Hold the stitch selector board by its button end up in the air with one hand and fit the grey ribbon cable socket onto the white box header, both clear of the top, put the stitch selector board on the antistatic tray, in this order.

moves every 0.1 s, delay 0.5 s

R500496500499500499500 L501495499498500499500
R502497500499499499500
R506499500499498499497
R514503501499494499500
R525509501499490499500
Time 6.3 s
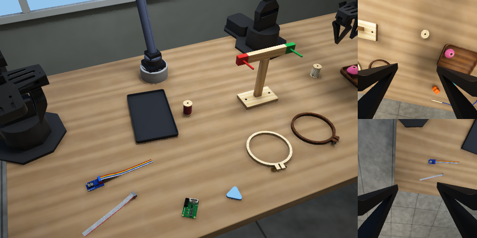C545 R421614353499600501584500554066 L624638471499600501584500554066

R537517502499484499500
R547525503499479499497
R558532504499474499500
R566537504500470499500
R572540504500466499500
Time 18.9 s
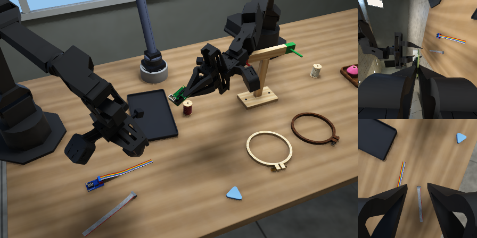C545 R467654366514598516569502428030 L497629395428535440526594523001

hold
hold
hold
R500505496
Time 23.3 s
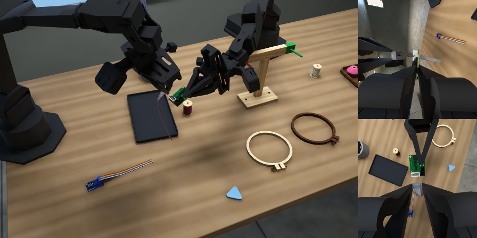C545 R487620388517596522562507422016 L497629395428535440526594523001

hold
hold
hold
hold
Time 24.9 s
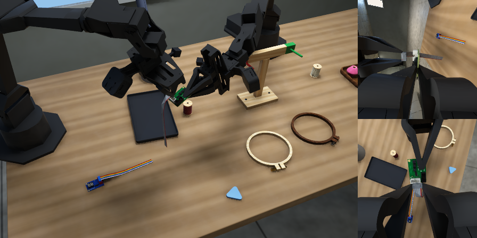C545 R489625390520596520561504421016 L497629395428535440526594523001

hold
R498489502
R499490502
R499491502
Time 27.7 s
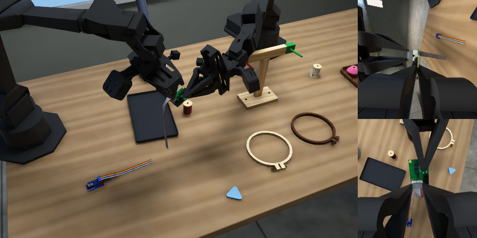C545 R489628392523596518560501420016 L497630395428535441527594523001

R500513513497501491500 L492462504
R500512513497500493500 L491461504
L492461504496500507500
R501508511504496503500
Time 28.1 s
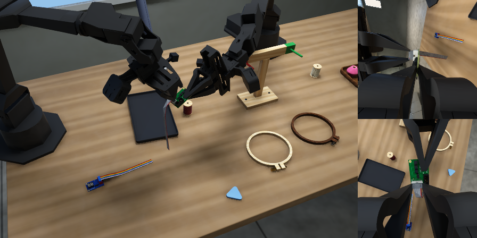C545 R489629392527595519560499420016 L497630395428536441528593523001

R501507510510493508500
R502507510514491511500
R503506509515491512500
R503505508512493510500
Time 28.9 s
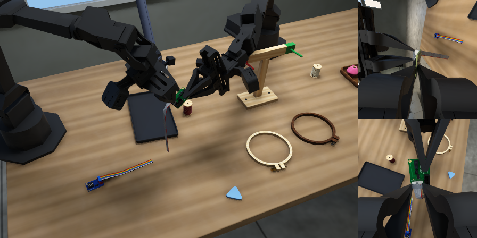C545 R489631393529592526561503421016 L497630395428536441528593522002

R500506510491502495500
R500505510496499499500
R501505509502497503500
R501505509504496504500
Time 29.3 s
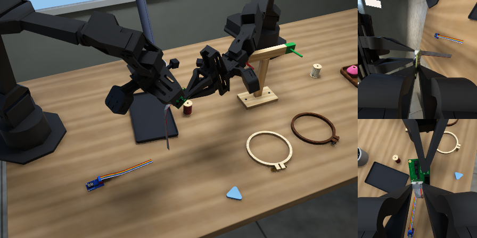C545 R490631392526592530562507422016 L497630395428536441528593523002

R501504508503496504500 L493461503
R501500507500497504500 L495466502497499507500
R501495505496498505500 L497472501498499506500
R501490503495499505500 L499478500498499505500
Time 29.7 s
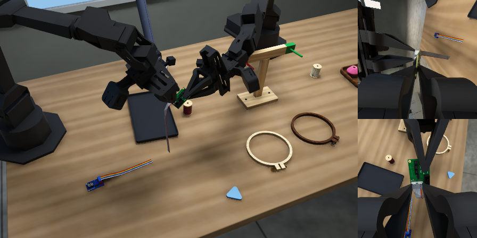C545 R489632393532592521559498419016 L497630395428536441529593521002

R500486501495499504500 L500484499499498504500
R501482499496499502500 L500487499
R502479497497499501500 L501490498500498502500
R503479496
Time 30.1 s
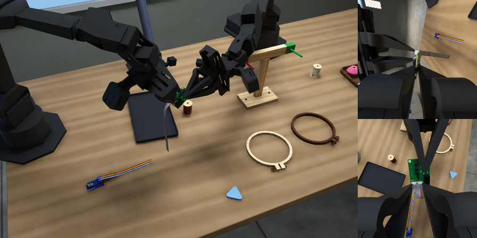C545 R489631393529593522560501420016 L497630395428536441528593522002

R503480497498500499500 L502492499
hold
hold
R503484498
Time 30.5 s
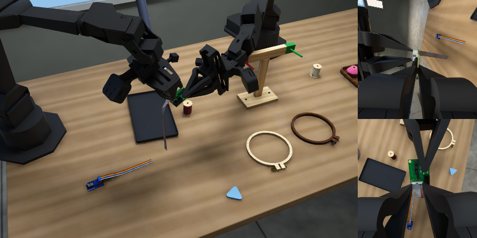C545 R489629392524595519560501420016 L496630395427534440526594523001

hold
R503486499 L502495500
R503492501502500495500 L502493500497501499500
R503499504504499494500 L502489500
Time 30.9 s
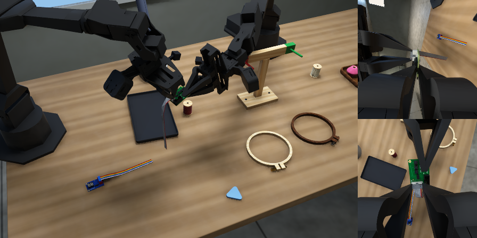C545 R489628392520596518561502421016 L496629395428534440524594525001

R503504507505499494500 L500485501496501500500
R501507509504499495500 L497480503496501501500
R501507510504498497500 L494473504496501503500
R501508511505497498500 L493468504
R501509511507497498500 L492464504496500505500
R501510511509497497500 L491461505495500506500
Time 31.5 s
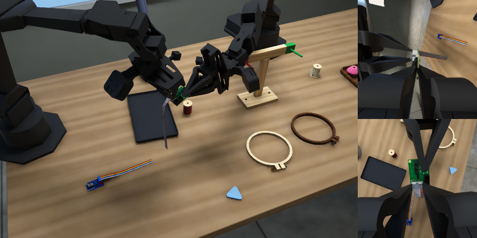C545 R489629392522595520561503421016 L497629394428535440525594524001

R501509511507497497500
R501508511504498498500 L491459504
R500507511500499499500
R500506510498500499500 L491461504
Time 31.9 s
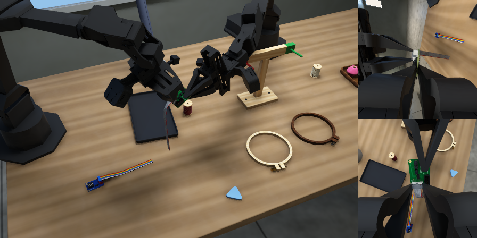C545 R490630392525594523561503421016 L497630394428536440527593523001

R500501508495500503500 L493466503496500505500
R500495506494499506500 L495472502
R499490504494499507500 L497478501498499504500
R500486501495499505500 L499483500
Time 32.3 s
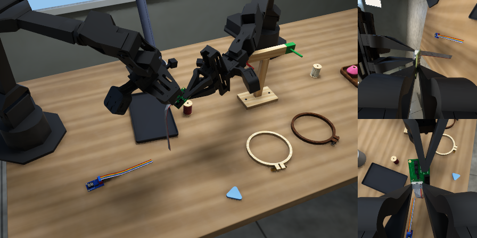C545 R490631392529591530562505422016 L497630395428536441527593523002

R501483500496499503500 L500487499499499503500
R502479497496499501500 L501489499
R502480497497499500500 L501491499
R502481497498499499500
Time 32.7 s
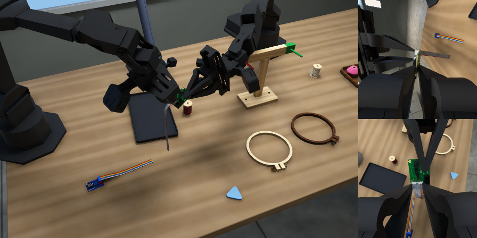C545 R489631392528593525560503420016 L497630395428536441528593523002

hold
hold
hold
R502488499 L501487500497500500500
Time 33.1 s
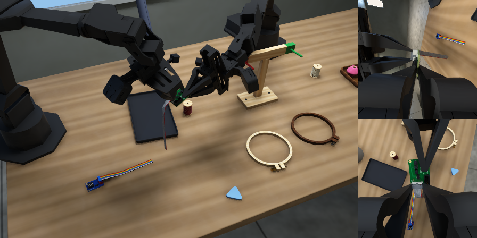C545 R489629392521595521561504421016 L496629395427534441525594524001

R501491501499500497500 L500481500497500501515
R501492501 L500480500
hold
L500479500496500502500
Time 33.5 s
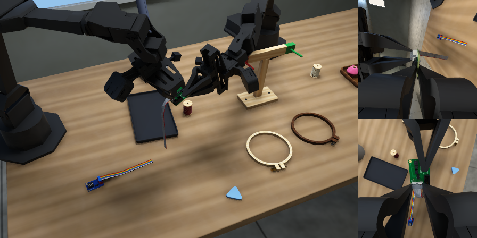C545 R489628392519596521561505421016 L496629395427534440524594524001

L501479501496500502517
L507474506
R500492502499499497500 L516468513497500502511
R498492506499497498500 L530455524
R494493511498494499500 L541442532495500502503
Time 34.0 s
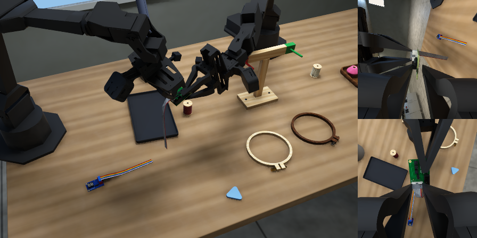C545 R489628392519596521561505421016 L497629394428534440524594525016

R488494520496489500500 L547436536
R480496530494482501500 L546438537
R472500541491474503500 L537447532
R467507549489467505500 L527457525
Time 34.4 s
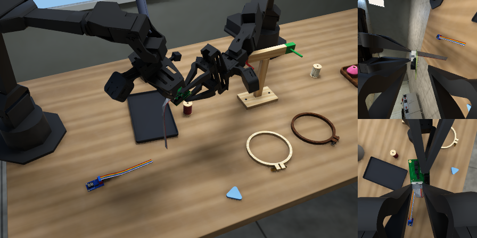C545 R489628392520596521561505421016 L498628396427535441524594526036

R466518552487462506500 L515469517
R469527553487459507500 L508477511
R474535549487462506500
R480541546489467505500 L502482506497500501500
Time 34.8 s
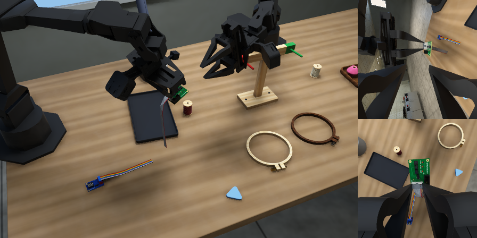C545 R485630397514597519571504430016 L512615406427533440523594524039

R486545543492478502500
R492549542
R496550540
R499546537
